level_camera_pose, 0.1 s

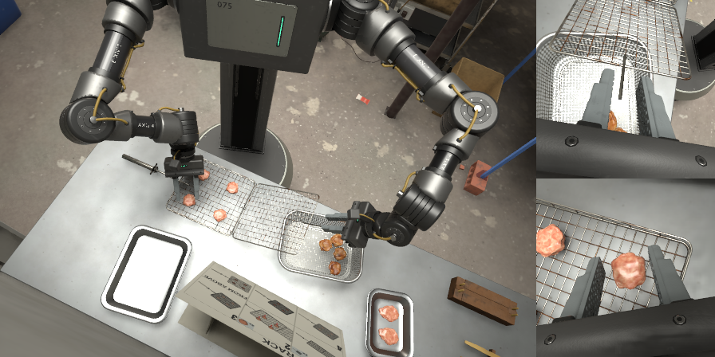R -128 1091 438, 9 74 -66, -99 1 -12, 44. L 270 966 324, -62 74 26, 39 0 92, 23. Base. Camera 1137, 10 90 42, 99 -11 0
R468773360509574434401501488044 L567741331438574526539500592023 B500500500

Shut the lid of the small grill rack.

R466766360512574434401501483044 L569746330438574526538500592023
